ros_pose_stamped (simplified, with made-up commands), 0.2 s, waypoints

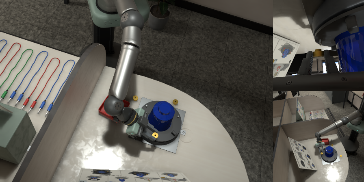R 830 12 83, 44 69 -57, -84 53 0, 25. Base. Camera 1218 -300 1169, -47 23 -85, 25 96 12
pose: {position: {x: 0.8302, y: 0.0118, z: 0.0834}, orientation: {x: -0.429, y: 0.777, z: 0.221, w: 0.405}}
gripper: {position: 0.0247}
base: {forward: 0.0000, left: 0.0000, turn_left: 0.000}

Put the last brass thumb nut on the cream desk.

pose: {position: {x: 0.8440, y: -0.0075, z: 0.0794}, orientation: {x: -0.398, y: 0.793, z: 0.205, w: 0.413}}
gripper: {position: 0.0003}
